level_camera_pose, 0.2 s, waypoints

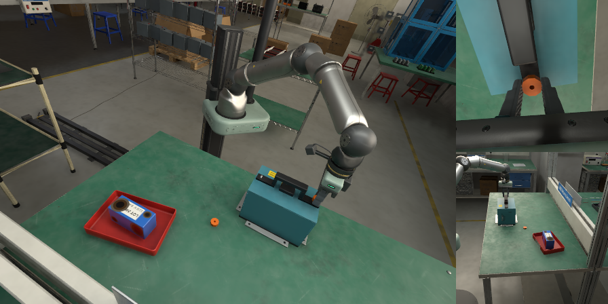R 366 486 430, 0 100 0, 51 0 86, 25. Base. Camera 662, 11 63 77, 98 -17 0
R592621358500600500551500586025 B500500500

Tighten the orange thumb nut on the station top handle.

R592622358500600500583500555000
